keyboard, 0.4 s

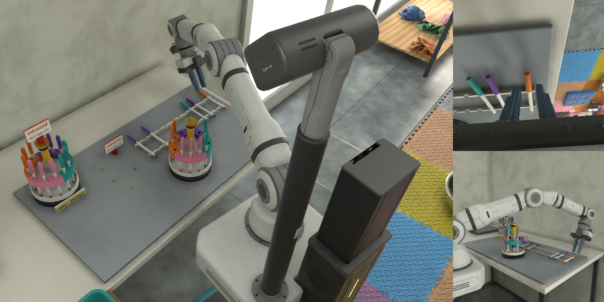R -35 975 1315, 35 89 -30, 65 0 76, 22. Base. Camera 1033, 4 70 71, 100 -6 0

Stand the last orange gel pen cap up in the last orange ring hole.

> f21 w1
